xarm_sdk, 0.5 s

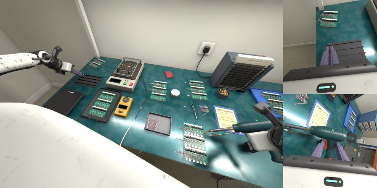R 460 -323 120, 50 -40 -76, 33 -73 60, 46. L 464 714 42, 56 14 -82, 24 -97 0, 7. Base. Head 27 50. Camera 139 35 519, 57 29 -76, 45 -89 0
right.set_servo_cartesian([459.6, -323.2, 119.9, 141.9, -13.7, 34.7])
right.set_gripper_position(305)
left.set_servo_cartesian([464.3, 714.1, 42.4, -180.0, -35.0, 13.6])
left.set_gripper_position(45)
base.move(0.0, 0.0, 0.0)
head.move(27.0, 49.9)

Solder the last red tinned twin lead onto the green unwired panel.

right.set_servo_cartesian([459.3, -323.0, 120.7, 141.3, -14.1, 34.9])
right.set_gripper_position(265)
left.set_servo_cartesian([472.1, 714.7, 31.9, -179.9, -35.0, 13.1])
left.set_gripper_position(56)
base.move(-0.1, 0.0, 0.0)
head.move(26.8, 49.9)
